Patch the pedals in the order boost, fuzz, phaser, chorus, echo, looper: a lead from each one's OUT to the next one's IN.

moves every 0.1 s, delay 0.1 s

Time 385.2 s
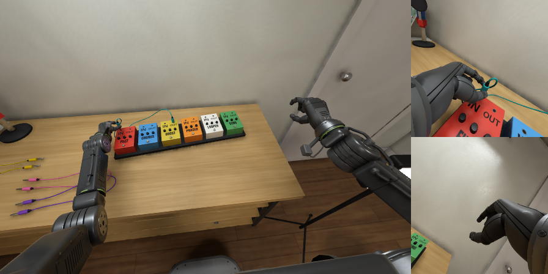C548 R567586348484561577487421560015t513520604i513559605m505536562r492534555l482533550e618588238 L393640386535553577589507455002t513471604i518451605m505462553r492464547l482465543e422614271 E494549

L499509500t504471486i503528484m500500499l500499500
L499510500
L500509500
L500507499
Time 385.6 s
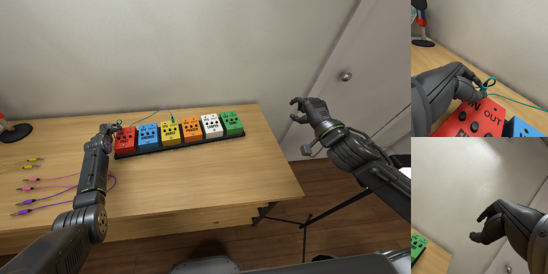C548 R567587349484561577487421560015t513520604i513559605m505536562r492534555l482533550e618588239 L393642387535553578589508455002t512471604i514451605m505462553r492464547l482465543e421614272 E494549

hold
hold
hold
L500504499t502484494i502515494
L500503499t499500500i500501500
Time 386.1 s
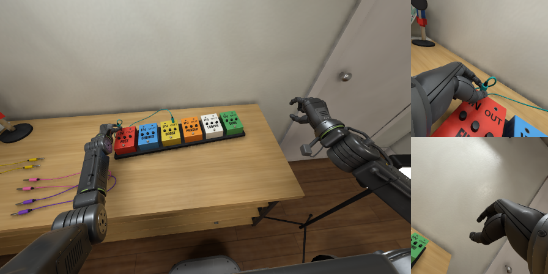C548 R567587349484561577487421560015t513520604i513559605m505536562r492534555l482533550e618588239 L392642387535553578589508455002t513471604i514451605m505462553r492464547l482465543e421614272 E494549

L500502499t500501500i500499500
L500499499t499502500i500499500
L501495500497500500500t499502500i500499500
L501490499493499501500t500502500i500498500
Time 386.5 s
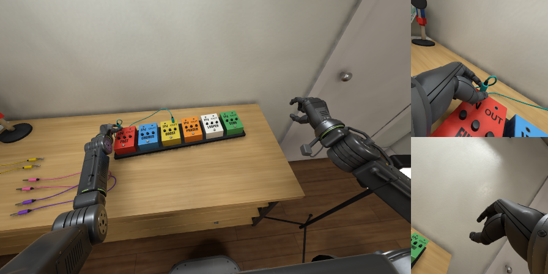C549 R567586349484562577487421560015t513520604i513559605m505536562r492534555l482533550e618588238 L393643386535553577589507455005t513473605i514448605m505462552r492464547l482465543e422614271 E494549

L501486500488497502500t500503500i500497500e505495508
L500484500484496502500e501492511
L500485500484496502500e497490511
L499487500487497502500t500501500m500501504r500500501l500501503e495490510
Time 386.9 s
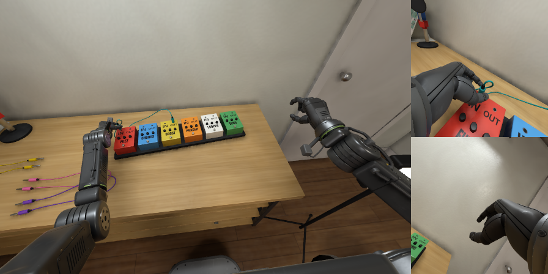C548 R567586348484561577487421560015t513520604i513559605m505536562r492534555l482533550e618588238 L393639387532564570590503457010t513476605i514445605m505462552r492464547l482465543e423613273 E494549

L499492499492498501500i499500500m500502506r500502505e496492507
Lm500501507r500501504l501502504
Lm500500505l500501502
Lm500500504r500500502l501502503
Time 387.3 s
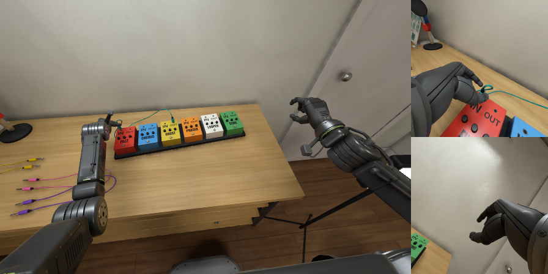C548 R567586348484561577487421560015t513520604i513559605m505536562r492534555l482533550e618588238 L393637386529570565591500459009t513476605i513445605m505464559r492466551l482466547e422611275 E494549

Lm500500502
Lm500500502r500500502
Lt500494500i500505500r500500503l500500502
hold
Lt500494500i500505500
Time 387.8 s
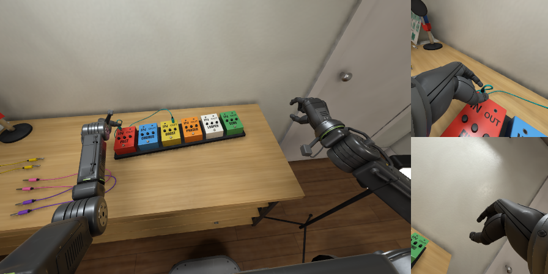C548 R567587348484562577487421560015t513520604i513559605m505536562r492534555l482533550e618588238 L393637386529571565591500459004t513473605i513448606m505464562r492466555l482468550e422610275 E494549

Lt500495500i501506500
L500500499t500495500i501506500
L500501499t500495500i501506500
L500503499t500497499i500504499
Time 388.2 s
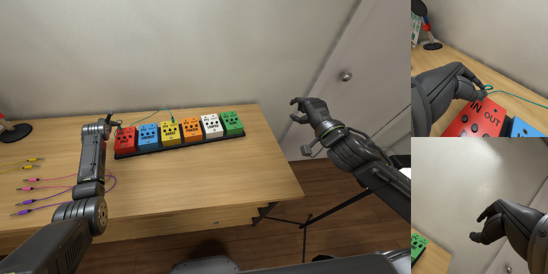C548 R567587348484562577487421560015t513520604i513559605m505536562r492534555l482533550e618588238 L393637387529571565591500459000t513469605i514452606m505464562r492466555l482468550e422611275 E494549

L500505499t500492496i501509496m500500499r500500499l500499499
L500508499t501486494i503515493m500500497r500500497l501500498
L500510500t501484493i503516492
L501512500t501483494i503517493m500500497l501500498
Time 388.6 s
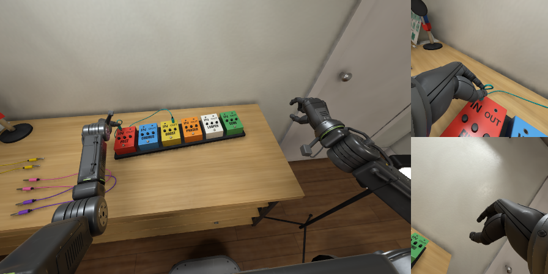C548 R567587349484561577487421560015t513520604i513559605m505536562r492534555l482533550e618588238 L393638387529570565591501459000t514468604i515453606m505464560r492466554l482467549e422610276 E494549

L501513500m500500497r500500498l501500498
L500515500i503516494r500500498
L500517500m500500497r500500498l500500498
hold
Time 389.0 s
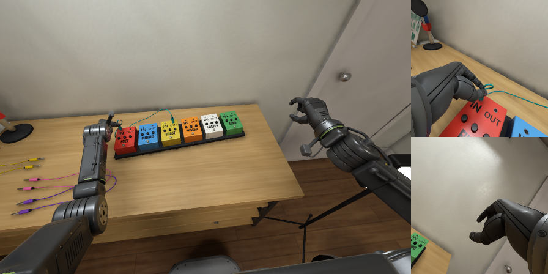C548 R567587349484561577488421560015t513520604i513559605m505536562r492534555l482533550e617588240 L392639388529570566591501459000t514468605i514454606m505463557r492466551l483467547e421610277 E494549

Lm500500497r500500498l500500498
L501508499
hold
Lm500499498r499499498l500499498
hold
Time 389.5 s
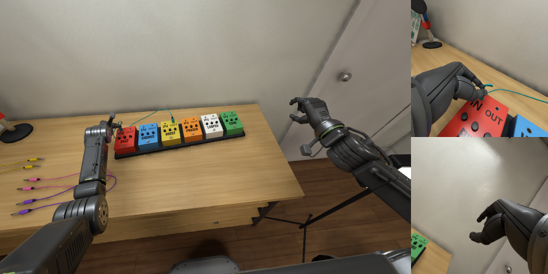C548 R567587349484561577487421560015t513520604i513559605m505536562r492534555l482533550e618588239 L393641387529570565591501459000t514468605i514454606m505463553r492466549l482467544e422610277 E494549

L501506500t500484494m500499499
L500497498t499491496i501510496m500500502r500500501l500500501
L498486493t499503499i500497499m500500504r500500503l500500503
L492472482498500501500t499511500i499489499m500502507r500501507l500501506
L485458470497502504500t499513500i499488499m500501507
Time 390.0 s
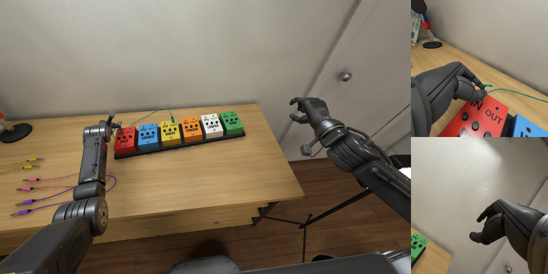C549 R567587349484562577487421560015t513520604i513559605m505536562r492534555l482533550e618588238 L393639386529571564591500459000t513469604i514452605m505463555r492465550l482466545e422611275 E494549

L480455460494504508500
L475458458490507512500t500505500i500496500m500500502r500500502
L472467458487509515500m500500502
L470476459486510517500
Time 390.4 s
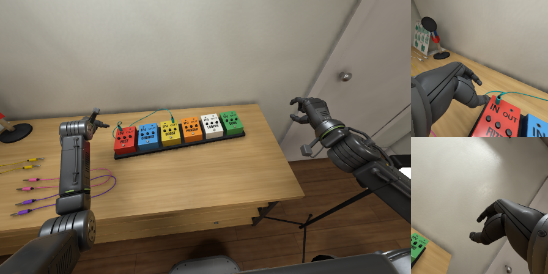C548 R567586348484561577487421560015t513520604i513559605m505536562r492534555l482533550e618588238 L386625374525578558589506454015t512480604i513441605m505464561r491466555l482467550e416614268 E494549

L469484458485510517500
L468488456485510517500e463492472
L468491455485509517500e464490469
L468494455486509517500
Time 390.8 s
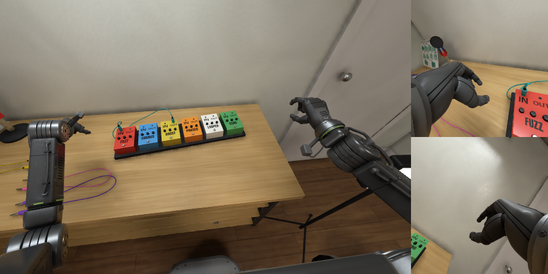C548 R567586348484561577487421560015t513520604i513559605m505536562r492534555l482533550e618588238 L375620360513590542581514443015t513480604i513441605m505464563r492466555l482467550e405612260 E494549

L468496456486509517500
L468498456485510517500
L468498456485510517500
L469498456485510517500
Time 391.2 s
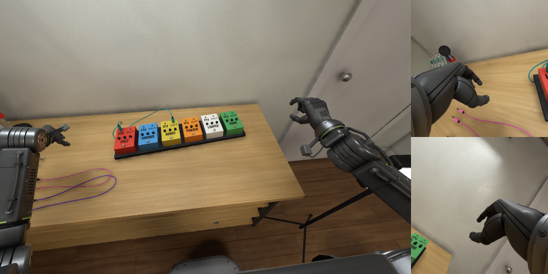C548 R567587349484562577487421560015t513520604i513559605m505536562r492534555l482533550e618588238 L364619345498597526571519432015t513480604i513441605m505464563r492466555l482467550e394609249 E494549

L469499455486509518500
L469500455486509518500
L469503456486509517500
L470506457485509517500
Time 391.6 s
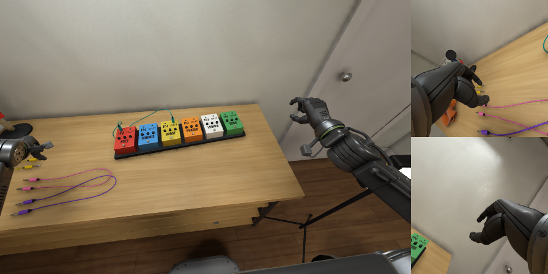C548 R567587349484561577487421560015t513520604i513559605m505536562r492534555l482533550e618588238 L353620330480597511559521422015t513480604i513441605m505464563r492466555l482467550e386604236 E494549

L470511457485509517500
L471515458485509517500
L472521459485509517500
L474527461485509517500
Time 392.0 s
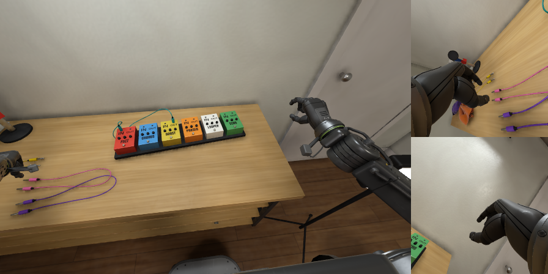C548 R567587349484562577487421560015t513520604i513559605m505536562r492534555l482533550e618588239 L342623316462592499546518413015t513480604i513441605m505464563r492466555l482467550e381598224 E494549

L476534465486509518500
L479540469486509518500
L482546473486509517500
L486550477486509516500
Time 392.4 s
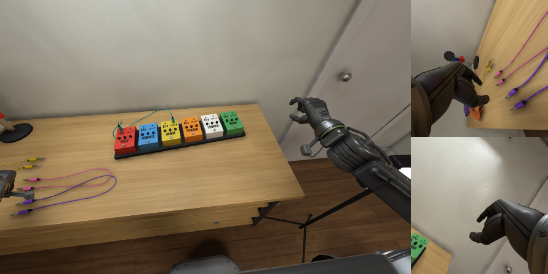C548 R567587349484562577487421560015t513520604i513559605m505536562r492534555l482533550e618588239 L333635304444582489534511407015t513480604i513441605m505464563r492466555l482467550e381596215 E494549

L489550481489507513500
L493545486493505509500
L495535491
L498525494
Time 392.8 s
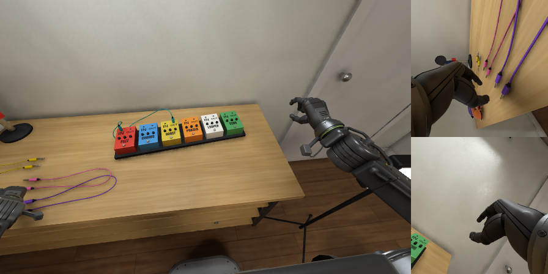C548 R567587349484562577487421560015t513520604i513559605m505536562r492534555l482533550e618588239 L329650298432571485525504403015t513480604i513441605m505464563r492466555l482467550e384600213 E494549

L499515496
L500508498
hold
hold
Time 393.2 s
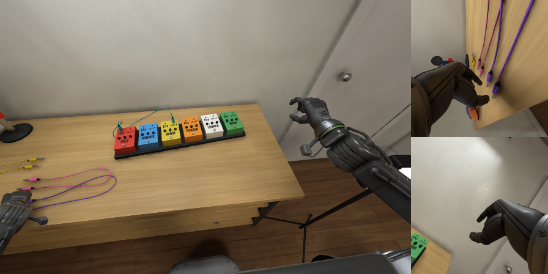C548 R567587349484562577487421560015t513520604i513559605m505536562r492534555l482533550e618588239 L328656297431571485525504403015t513480604i513441605m505464563r492466555l482467550e387603213 E494549

hold
L500508498e501502502
L499517497e504506504
L499522497e506509506
L499520498
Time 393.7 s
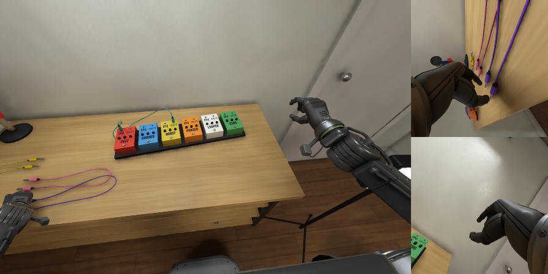C548 R567587349484562577487421560015t513520604i513559605m505536562r492534555l482533550e618588239 L328658297431571485525504403015t513480604i513441605m505464563r492466555l482467550e387604214 E494549

L500515499
L501510499
L501506499
L500503499
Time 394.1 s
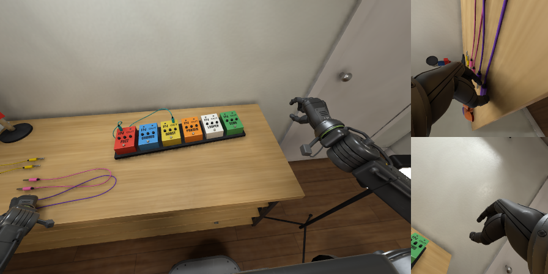C548 R567587349484562577487421560015t513520604i513559605m505536562r492534555l482533550e618588239 L328664297431571485525504403015t513480604i513441605m505464563r492466555l482467550e389607216 E494549

L500502499
hold
Lt502500501
L499501499500500500500t503498500i500501500
Lt503489498i501510498m500500498r500500499l500500499
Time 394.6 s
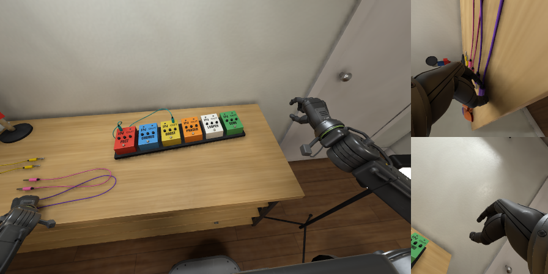C548 R567587349484561577487421560015t513520604i513559605m505536562r492534555l482533550e618588239 L328664297431571485525504403015t511480604i513441605m505464563r492466555l482467550e389607216 E494549

Lt502500500i499500500m500499500r501500500l500500501
L499496499r500500501
L499485499t502505501i499495501m500500501r500500501
L499478499t503505501
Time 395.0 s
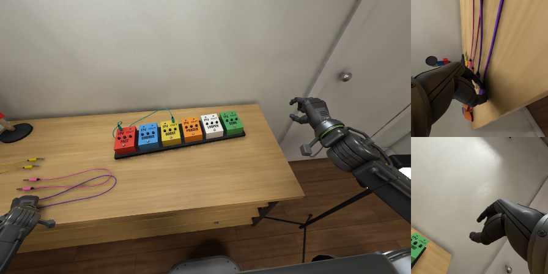C548 R567587349484562577487421560015t513520604i513559605m505536562r492534555l482533550e618588239 L328664297431571485525504403012t512478604i513443605m506463562r492466556l482467550e389607216 E494549

L500476499t501502500
L501482499
L501488499t499499500
hold
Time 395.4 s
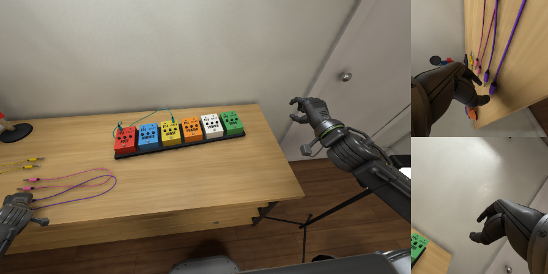C548 R567586349484561577487421560015t513520604i513559605m505536562r492534555l482533550e618588239 L328657297431571485525504403016t514481604i512441605m506464563r492466556l482467550e387604214 E494549

L500497499
hold
hold
L498507500500499500500
L496515500
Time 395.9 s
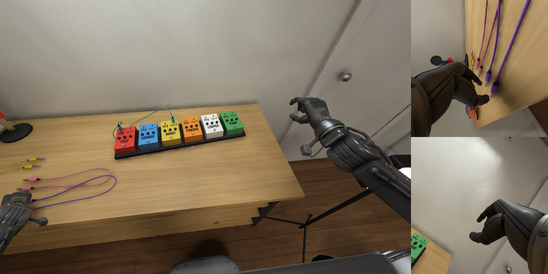C548 R567587349484562577487421560015t513520604i513559605m505536562r492534555l482533550e618588239 L328656297431571485525504403015t513480604i512441605m506464563r492466556l482467550e386603213 E494549

L495519500500498500500
L497518500
L499513500
L500509500
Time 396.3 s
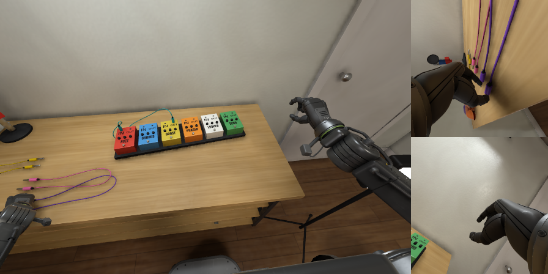C548 R567587349484562577487421560015t513520604i513559605m505536562r492534555l482533550e618588239 L327662297431571484527503404015t513480604i512441605m506464563r492466556l482467550e388606216 E494549

L500506499
L500504499
hold
hold
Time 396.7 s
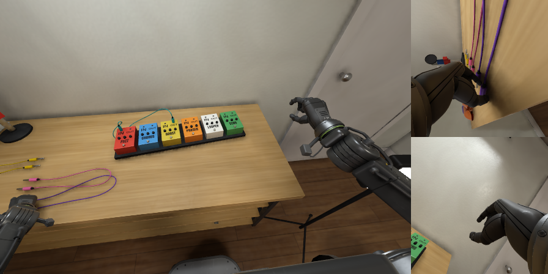C548 R567587349484562577487421560015t513520604i513559605m505536562r492534555l482533550e618588239 L326664297431571484527504404015t512480604i512441605m506464563r492466556l482467550e389607217 E494549

hold
L499500499t502498500i500502500
Lt501495500i500505500
L498499498
Li500505500
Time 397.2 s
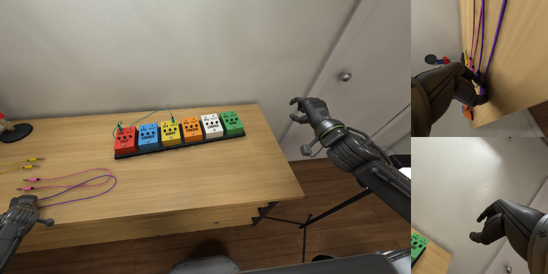C548 R567587349484562577487421560015t513520604i513559605m505536562r492534555l482533550e618588239 L326664297431571483527503404011t511478604i513444605m506464562r492466556l482467550e389607217 E494549

L499499499t502496500i501505500
Lt501496500i500505500
Lt501496500i500505500
L501497499t501495500i500505500
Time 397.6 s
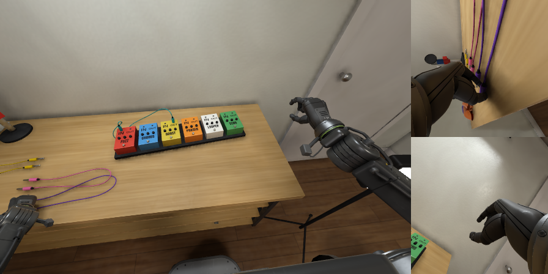C548 R567587349484562577487421560015t513520604i513559605m505536562r492534555l482533550e618588239 L326664297431571484527504404005t512474605i513449606m506464562r492466556l482467550e389607217 E494549

L501487499t501495498i501505498r500500499l501500499
L501472500501500500500t502487495i502513494m500500498r500500498l501500498
L503453503504497497500m500500497r500500497
L506440507507495494500t501490497i501509497l501500498e482475489
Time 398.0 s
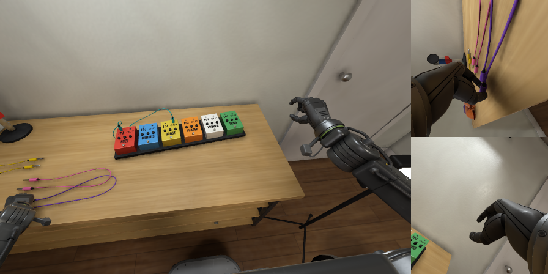C548 R567587349484562577487421560015t513520604i513559605m505536562r492534555l482533550e618588239 L326659297431571484527504404003t512472604i513451605m506464562r492466555l482467549e388606216 E494549

L510434512511492490500t501489497i501510497m500500497r500500498l501500498
L513433517514490487500t501487496i502512496m500500497r500500498
L515435520516489486500t502485495i503515494r500500498l500500498
L517437522517488485500t502482493i503517492m500500497r500500498l500500498
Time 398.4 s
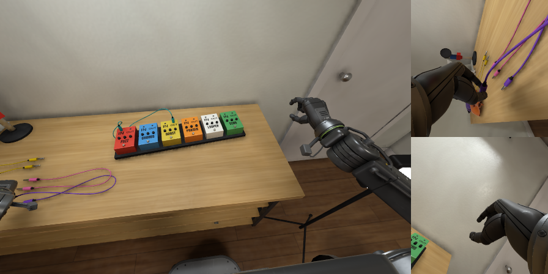C548 R567587349484561577487421560015t513520604i513559605m505536562r492534555l482533550e618588239 L330638302442580488537512408002t512472604i513451605m506463558r492466552l483467547e383599213 E494549

L521442526517488485500t503480492i504519491r500500498l500500498
L525447531517488485500t503478491i504521490m500500497r500500498l500500498e495500526
L530456537517489485500r500500498
L534464542517489485500m500500498r500499498l500499499
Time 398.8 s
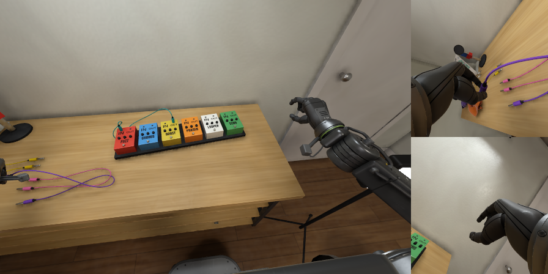C548 R567586349484562577487421560015t513520604i513559605m505536562r492534555l482533550e618588239 L339618313459591499553523419002t512472604i513451605m506463555r492467550l482467545e381598221 E494549

L537473545517488485500m500499498l500499499
L539480548517488485500
L540488549517488486500
L540493550517489486500r499499499l500499499
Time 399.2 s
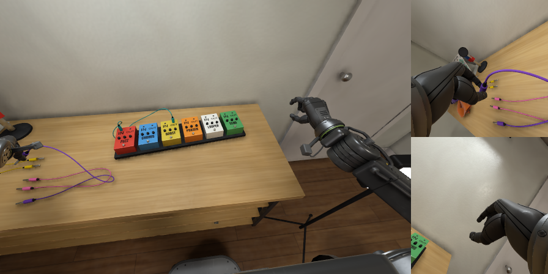C548 R567586349484562577487421560015t513520604i513559605m505536562r492534555l482533550e618588239 L350611327473596510567526430002t512472604i513451605m506462553r492466548l482466544e383601233 E494549

L541497550517489485500
L541498551517489485500
L542499550517488485500
L542499550517488486500
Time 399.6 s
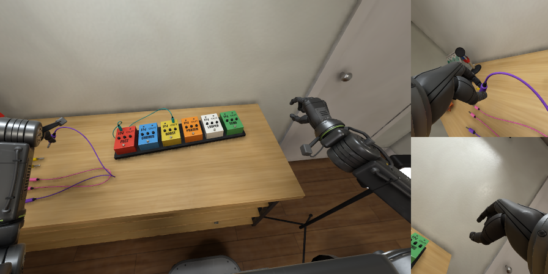C548 R567586349484562577487421560015t513520604i513559605m505536562r492534555l482533550e618588238 L366610346489595528581525447002t511472604i513451605m506462553r491465547l482465543e395608253 E494549

L542500550518488486500
L541500550518489486500
L541502550518489485500
L541504550517489485500
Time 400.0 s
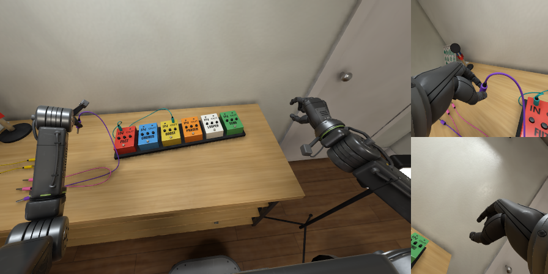C548 R567586348484562577487421560015t513520604i513559605m505536562r492534555l482533550e618588238 L380610364500589545591519463002t511472604i513451605m506462553r491465547l482465543e408610267 E494549

L541510549517488485500
L540516548517488486500
L538527544517489486500e531495522
L534536539516490487500e518493516
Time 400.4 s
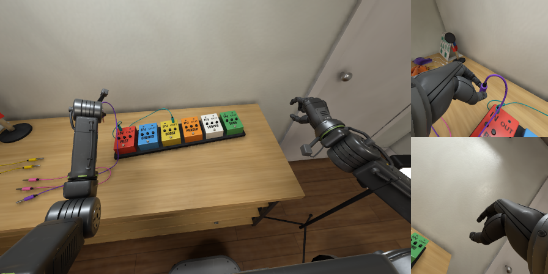C549 R567586348484562577487421560015t513520604i513559605m505536562r492534555l482533550e618588238 L392614379506580560597510477002t511472604i513451605m506462553r491465547l482465543e418609275 E494549

L524543528512492490500e507494509
L514545516508494493500e505497505
L505538506505497496500
L501529501
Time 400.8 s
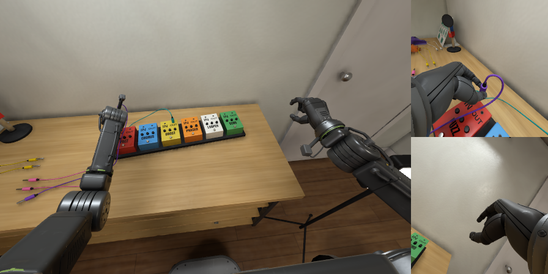C549 R567587348484562577487421560015t513520604i513559605m505536562r492534555l482533550e618588238 L401627389509571570599501486002t511472604i513451605m506462553r491465547l482465543e423608279 E494549

L499517499
L498509498t504485495i503514495r500499499
Lt503491497i501508497
hold
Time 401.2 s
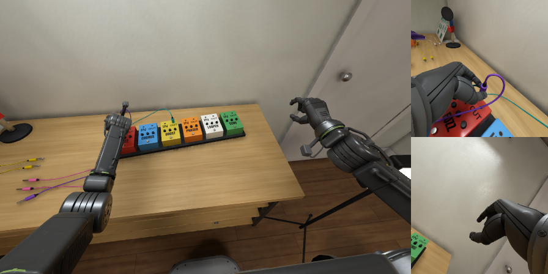C549 R567587348484562577487421560015t513520604i513559605m505536562r492534555l482533550e618588238 L401633389509569571599501487003t512472604i515451605m506462553r491464547l482465543e424608279 E494549

L499500499
hold
hold
hold
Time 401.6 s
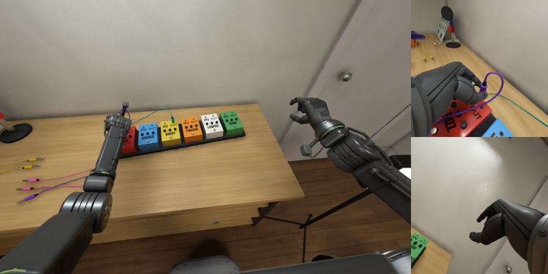C549 R567587348484562577487421560015t513520604i513559605m505536562r492534555l482533550e618588238 L401633389509569571599501487003t513472604i513450605m506462553r491464547l482465543e424608279 E494549

L504503498501500500500e498501499
L508508497503500500500e496503496
L509513497504500500500e497504495
L506514497
